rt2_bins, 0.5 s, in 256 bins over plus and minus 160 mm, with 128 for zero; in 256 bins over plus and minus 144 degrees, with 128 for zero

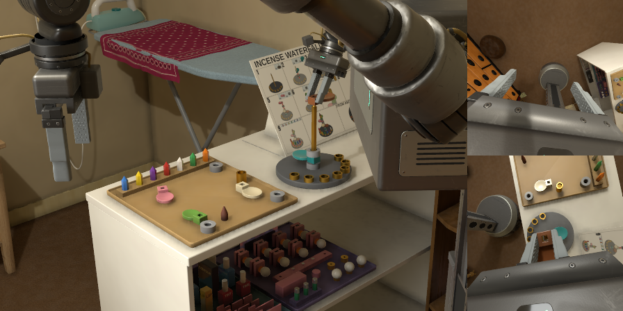R 152 -740 1002, 35 31 -88, 67 -75 1, 26. L 548 286 1300, 0 0 -100, 0 -100 0, 110. Camera 310 1188 1688, 3 -91 -40, -100 -2 -3

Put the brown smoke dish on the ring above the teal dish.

0 128 129 77 128 128 128 255 128 128 128 128 128 128 0
